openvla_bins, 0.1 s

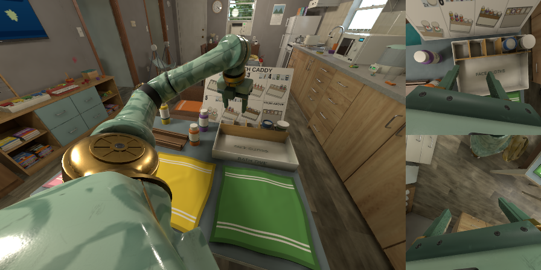R 398 276 -37, 0 79 61, -47 -54 70, 110. L 125 -110 560, 20 56 81, 84 33 -44, 63. Base. Head 62 38. Camera 433, 0 -79 -61

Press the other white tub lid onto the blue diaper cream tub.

128 128 128 128 128 128 255 115 127 129 128 124 125 146 128 128 128 128 128
